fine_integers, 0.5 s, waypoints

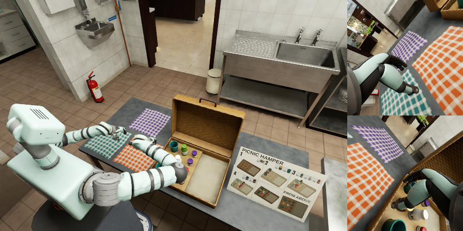R 441 -125 967, -1 0 -100, 100 4 -1, 58, tips 13 4 105, 18 75 106, 3 75 105. L 445 129 940, 0 0 -100, -100 1 0, 58, tips 12 -4 105, 18 -75 106, 3 -75 105. Base. Camera -100 -620 1944, 62 36 -70, 46 -89 -5
44120,-12477,96658,-21799,-22609,113,5813,1276,413,10468,1789,7485,10583,300,7486,10542,44518,12948,93961,22077,-22346,-71,5792,1247,-427,10484,1786,-7494,10566,313,-7464,10530,0,0,0

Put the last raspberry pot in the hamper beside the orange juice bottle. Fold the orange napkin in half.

44934,-10242,85047,-22189,-22302,78,5862,1289,429,10465,1786,7505,10581,302,7506,10544,45046,11785,84683,22232,-22215,9,5830,1250,-407,10482,1782,-7512,10564,317,-7520,10533,0,9,1
